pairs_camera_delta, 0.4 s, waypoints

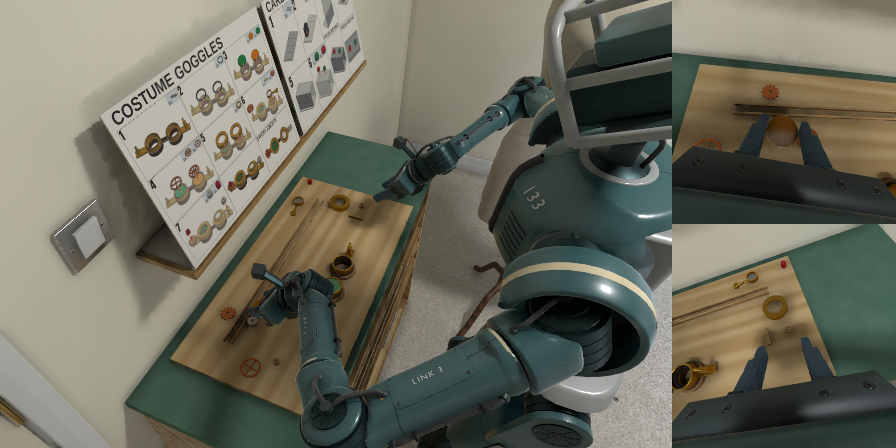R 124 -87 1216, -57 31 76, 47 -63 61, 47. L -162 172 996, -57 25 78, 54 -60 59, 43. Base. Camera 911, 0 -70 -71

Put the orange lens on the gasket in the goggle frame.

R: position x=+0 y=+0 z=+0 | L: position x=+124 y=-61 z=+58 rotation rx=+0.4 ry=+10.9 rz=+11.3 grip=-2 | base forward=+0 left=+0 turn_left=+0.0
